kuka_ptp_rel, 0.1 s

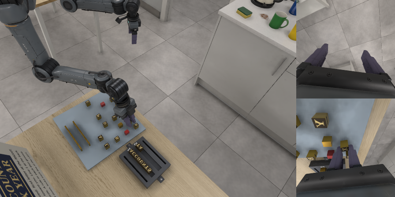R joints 4 7 29 95 23 -83 -1, 429 -557 36, 22 -26 -94, 78 63 0, 19. L joints 27 -12 -22 72 1 -102 23, 545 18 75, 0 0 -100, 0 100 0, 94. Torso joints 527. Base. Camera 329 -1063 932, 19 56 -80, 97 -23 7

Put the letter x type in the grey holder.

R: PTP_REL {A1 -0.13, A2 0.60, A3 -0.60, A4 0.57, A5 0.60, A6 -0.88, A7 0.56}
R: GRIP(11.3)
